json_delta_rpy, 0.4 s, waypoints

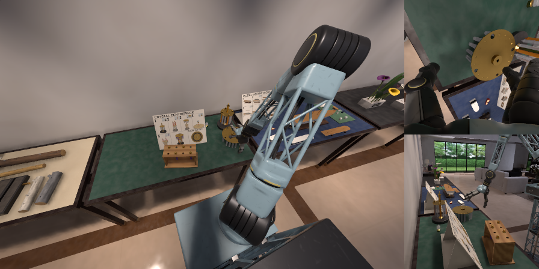R 524 -330 156, 39 -11 -91, 88 -26 40, 146, tips 0 -86 176, 30 122 159, 0 84 178, -30 124 157. Base. Head -22 48. Camera 12 173 963, 62 -25 -74, -38 -93 0

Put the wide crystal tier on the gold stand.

{"arm": {"position": {"x": 38.1, "y": -15.4, "z": -0.2}, "rotation": {"roll": 0.2, "pitch": 0.1, "yaw": -3.5}, "thumb": {"thumb_x": 0.0, "thumb_y": -0.1, "thumb_z": 0.1}, "index": {"index_x": 0.0, "index_y": 2.9, "index_z": -2.9}, "middle": {"middle_x": 0.0, "middle_y": -0.5, "middle_z": -0.4}, "ring": {"ring_x": 0.0, "ring_y": -0.6, "ring_z": 0.5}}}
